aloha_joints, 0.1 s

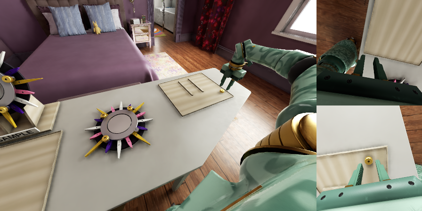R joints 107 86 -101 58 -113 96 -139, 415 -711 54, 0 0 -100, -99 14 0, 36. L joints 99 67 -67 132 145 -130 7, 414 276 163, -1 0 -100, 96 -27 -1, 24. Torso joints 171. Base. Head -37 46. Camera 210 -48 468, 55 -42 -72, -60 -80 0
[1.722, 1.164, -1.176, 2.298, 2.537, -2.275, 0.123, 0.22, 1.873, 1.494, -1.770, 1.013, -1.979, 1.681, -2.434, 0.33, 0.171, 0.000, 0.000, 0.000, -0.645, 0.804]

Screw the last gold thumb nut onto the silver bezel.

[1.722, 1.164, -1.177, 2.298, 2.537, -2.276, 0.123, 0.22, 1.838, 1.473, -1.780, 0.986, -1.935, 1.645, -2.429, 0.33, 0.171, 0.000, 0.000, 0.000, -0.644, 0.804]
